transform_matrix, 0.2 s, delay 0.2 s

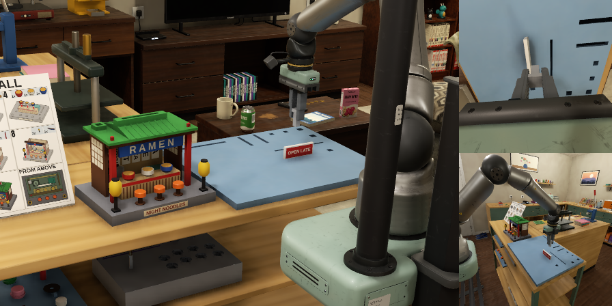R 579 -159 126, 0 0 -100, 100 0 0, 19. Base. Camera -898 950 701, 80 -49 -35, -51 -86 4
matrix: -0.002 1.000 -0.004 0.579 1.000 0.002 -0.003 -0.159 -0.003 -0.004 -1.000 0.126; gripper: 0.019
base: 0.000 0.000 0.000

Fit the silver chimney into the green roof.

matrix: -0.014 1.000 -0.001 0.597 1.000 0.014 0.000 -0.049 0.000 -0.001 -1.000 0.157; gripper: 0.000
